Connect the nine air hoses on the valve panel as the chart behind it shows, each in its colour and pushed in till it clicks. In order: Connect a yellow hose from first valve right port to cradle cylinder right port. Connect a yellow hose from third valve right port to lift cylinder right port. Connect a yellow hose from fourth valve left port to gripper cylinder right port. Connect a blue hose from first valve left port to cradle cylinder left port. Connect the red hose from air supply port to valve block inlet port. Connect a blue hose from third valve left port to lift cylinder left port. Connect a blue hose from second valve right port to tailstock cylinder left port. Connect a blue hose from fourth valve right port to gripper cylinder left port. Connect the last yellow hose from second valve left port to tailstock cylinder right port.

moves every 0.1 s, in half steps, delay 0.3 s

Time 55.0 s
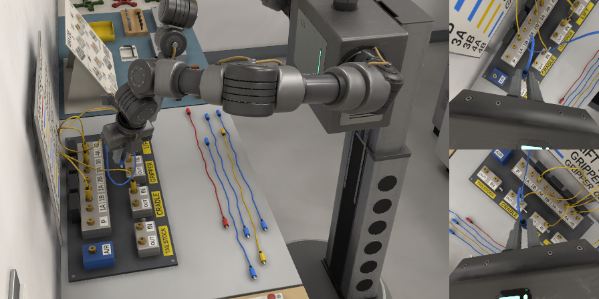C536 R447719582470589465411487544012e470635663 L431719544469590532581508558012e509645497

R472576427460516509500 L423578525534490519500
R477592442464516509500e481614485 L437594521531490518500
R486602460472510507500e486614489 L457602517522492513500
R492598475483506506500e495598491 L474600511514494511500
R499586489e497574490 L488584508507498505500
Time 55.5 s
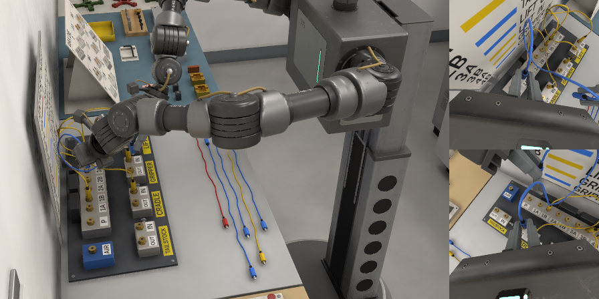C536 R439733562458572444419497558012e465657658 L410733550454572552575501566012e504667499

R503568496 L496570506
R502540499498500501500 L500540504
hold
R501504502500500500500
hold
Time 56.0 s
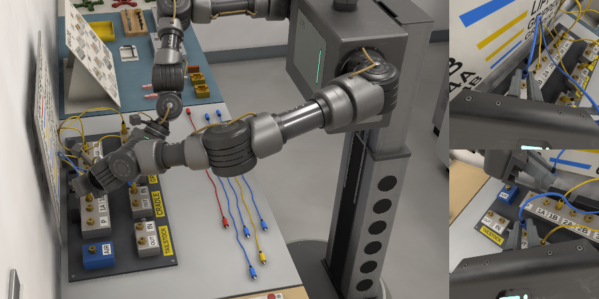C536 R438750559454566440421500561012e464672656 L407750552450566556574500567012e502682503

hold
R508522498 L509524504
R514544497 L517544507
R516556496 L520556508
R510544497 L513544503
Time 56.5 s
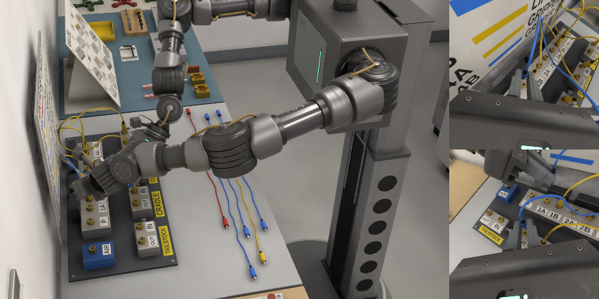C536 R438751559454566440421500561012e464674656 L407751552450566556574500567012e502683504

R506530499 L506532504
R503522501 L504522503
R501516502 L501516502
R501516502 L503516501
R501516502 L503516501
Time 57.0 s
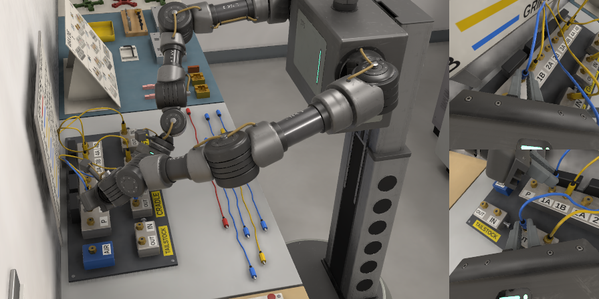C536 R440762558454566440421500561012e465682654 L410762553449566556574500567012e503690504

R501518502 L503518501
R501520502 L503522501
R501524502 L503524501
R501526502 L503526501
R501530502 L503530501
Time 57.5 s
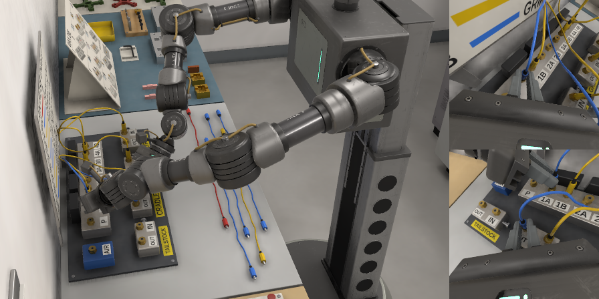C536 R440763558453565440421500561012e465683654 L410763553448565556574501567012e504691504

R501532502 L501534502
R502528504 L501534502
hold
hold
R501516502 L503516501
